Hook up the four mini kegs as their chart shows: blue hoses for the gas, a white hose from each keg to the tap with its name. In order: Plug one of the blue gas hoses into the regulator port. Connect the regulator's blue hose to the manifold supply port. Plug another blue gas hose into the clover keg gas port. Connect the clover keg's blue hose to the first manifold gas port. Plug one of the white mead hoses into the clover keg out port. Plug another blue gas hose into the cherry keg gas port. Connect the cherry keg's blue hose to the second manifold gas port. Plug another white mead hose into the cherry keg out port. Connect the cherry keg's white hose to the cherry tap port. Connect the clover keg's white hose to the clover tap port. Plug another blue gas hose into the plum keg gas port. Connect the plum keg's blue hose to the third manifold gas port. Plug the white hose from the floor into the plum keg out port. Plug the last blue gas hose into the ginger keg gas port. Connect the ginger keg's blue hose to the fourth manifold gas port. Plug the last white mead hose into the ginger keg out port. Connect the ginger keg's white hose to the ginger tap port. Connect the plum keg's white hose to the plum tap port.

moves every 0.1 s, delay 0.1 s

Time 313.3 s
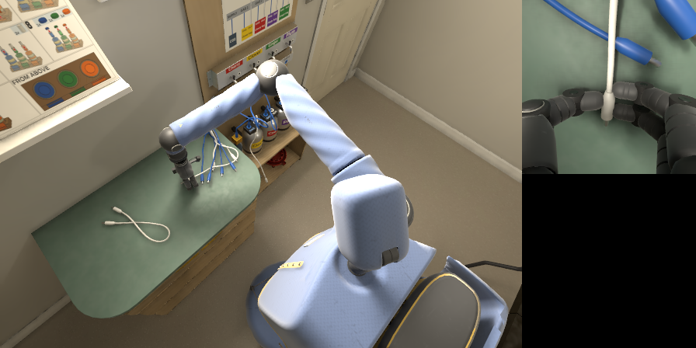C561 R421786398500600500551500414008t500483658i515512659m485515660e515657435

R509474492500502502500
R510467491500503503500
R512462490499504503500
R512459490499504504500e524480509
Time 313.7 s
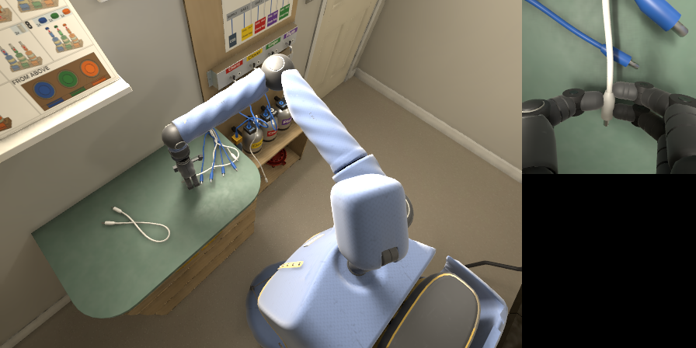C561 R425776395496600500548502412008t500483658i515512659m485515660e522650438

R513456491498507507500e535481514
R513453491496510511500e546487519
R514451493494515515500e560495525
R514450495492518519500e568500525
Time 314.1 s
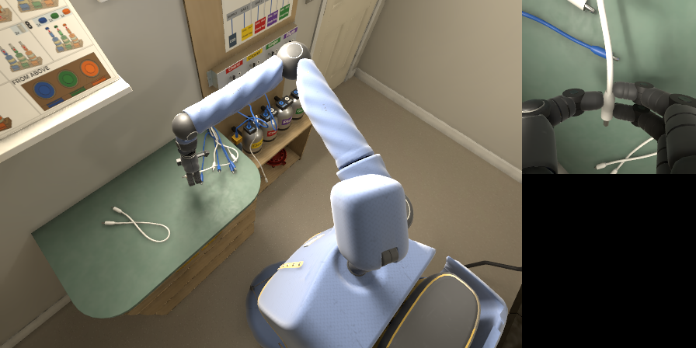C561 R429760392486599497539503408008t500483658i515512660m485515660e534644443

R513448496490519521500e574504524
R512447496488519521500e574510521
R509448495487518521500e570514517
R507449495486517521500e566517513
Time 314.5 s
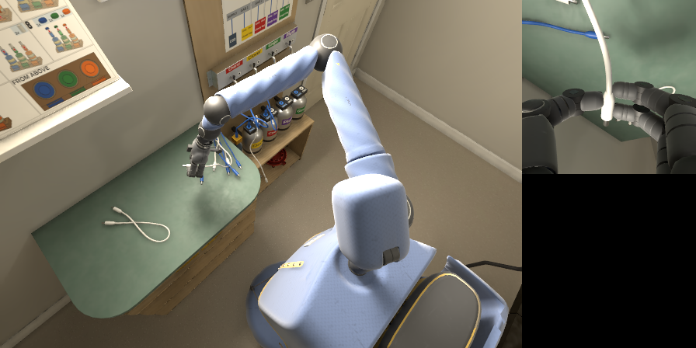C561 R434738390458590492513497401008t500483658i515512660m485515660e562644453

R503450495486516520500e559517510
R500450495486514518500
R496452494486511516500
R492453493487510515500
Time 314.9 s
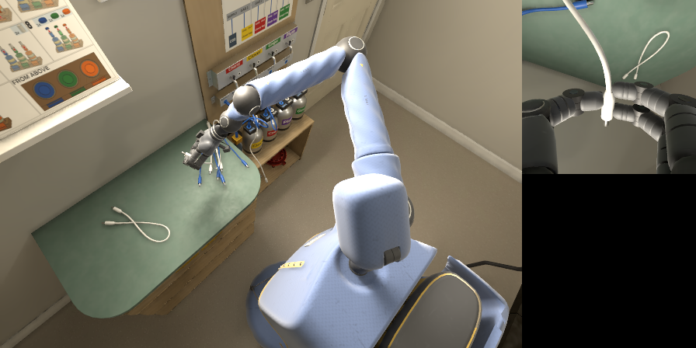C561 R436714389431571488492476403008t500483658i515512660m485515660e587650458

R489454492488509514500e522509502
R487453491488507514500e517508501
R486453491487507514500e514508501
R486454492486507513500
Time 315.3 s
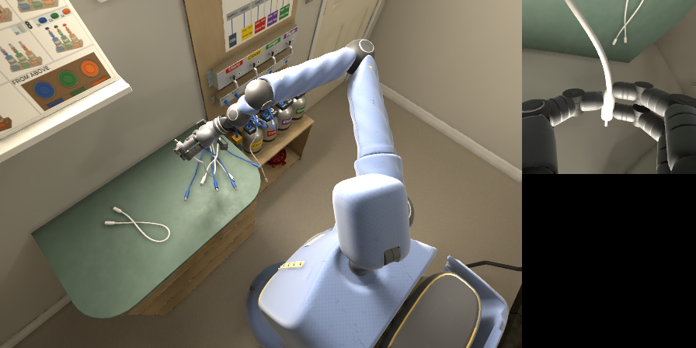C561 R432698386419557486487459410008t500483658i515512660m485515660e591651458

R486454491487506512500
R486455490489504512500
R487457488491503510500e499501500
R488459487492503508500e495495499
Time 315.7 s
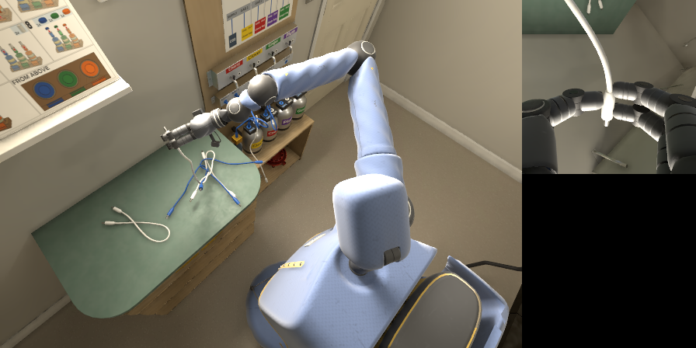C561 R425676382409538485488440421008t500483658i515512660m485515660e591652458

R489459485495502505500e490489498
R490462484496501504500e489487497
R490462483497501503500e488483496
R491462484497501503500e490483496
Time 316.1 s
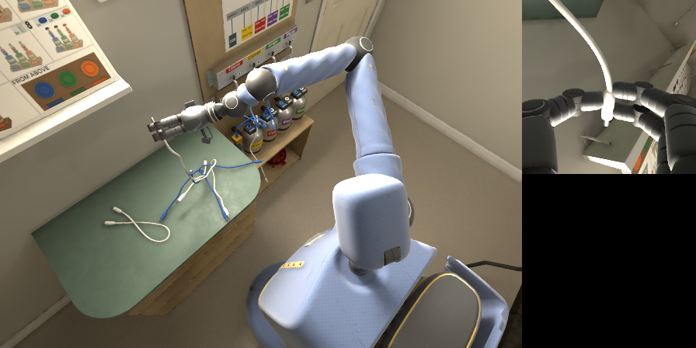C561 R421662377406532484490434426008t500483658i515512660m485515660e587647457

R491462483498500503500
R492463483498501502500
R491462482497501502500
R491461482497501502500e488480493
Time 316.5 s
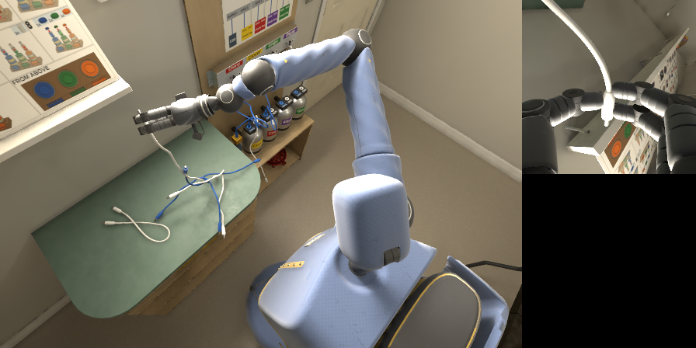C561 R418647371405528484492431428008t500483658i515512660m485515660e581638455

R491462483497501503500e490480493
R492462484498501503500
R492463485498501502500
R493467486498500502500
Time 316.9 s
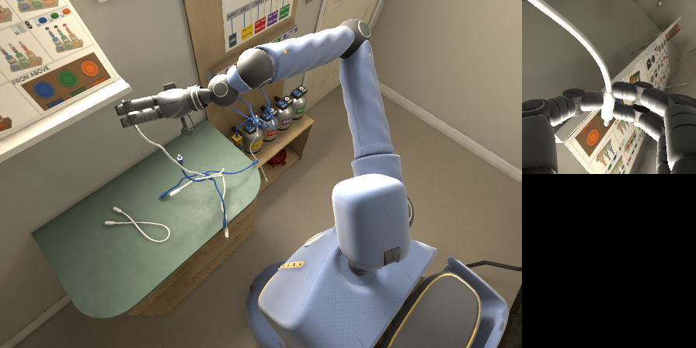C561 R414630364404523484494427432008t500483658i515512659m485515660e574627450

R494473489498500502500
R495481491e497492496
R497489493499501501500
R498494495
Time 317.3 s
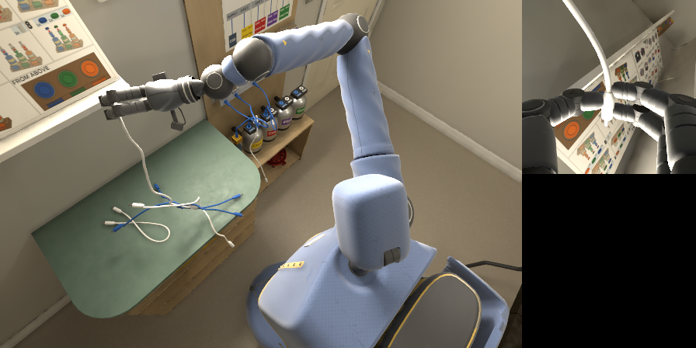C561 R412620360404521484495426433008t500483658i515512660m485515660e571622448

hold
hold
R500500498
hold
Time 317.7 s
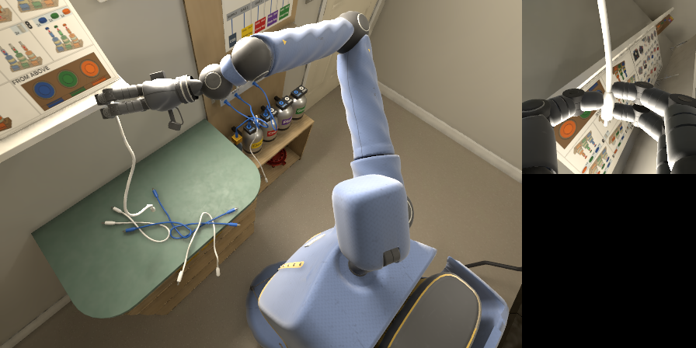C561 R411619360403521484495425434008t500483658i515512660m485515660e571622448

hold
hold
R500499497
hold
